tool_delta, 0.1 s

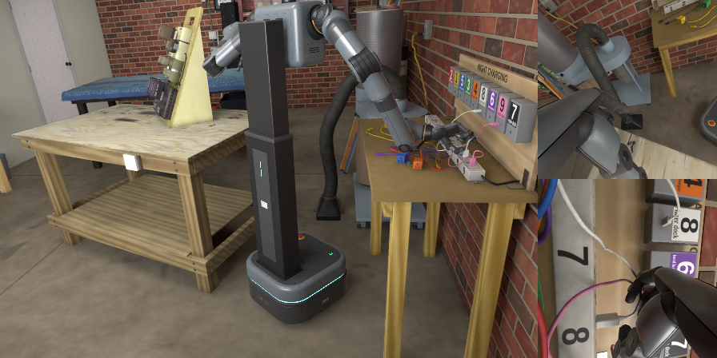R 693 497 1337, 52 41 -75, 83 -47 31, 18, tips 17 24 108, 26 73 109, 6 44 75, -13 40 67. L -136 276 2243, -14 98 -16, -93 -18 -31, 71, tips 17 13 122, 29 -104 124, 6 -44 75, -13 -40 67. Base. Camera 1438, -3 39 92, 100 8 0

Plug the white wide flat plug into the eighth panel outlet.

R498501491500500500499t500500500i500498500m500500499r500500500 L500500500t500500500i500498500m500500500r500500500 B500500500
